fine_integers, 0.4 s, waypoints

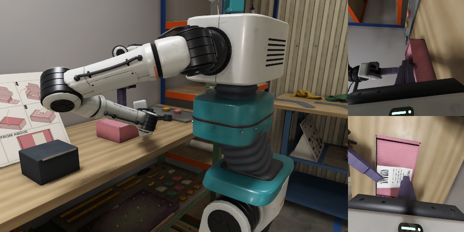R 555 5 78, 0 0 -100, 100 4 0, 0. L 462 3 85, 77 -62 -18, -24 -1 -97, 0. Base. Camera -267 742 361, 57 -78 -26, -80 -59 1
55461,503,7766,-21746,-22647,45,0,46236,330,8549,-10590,18267,-16427,26,0,0,0

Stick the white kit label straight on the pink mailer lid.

55518,427,7192,-21744,-22617,54,0,46109,277,8618,-10580,18302,-16420,1226,-3,5,2
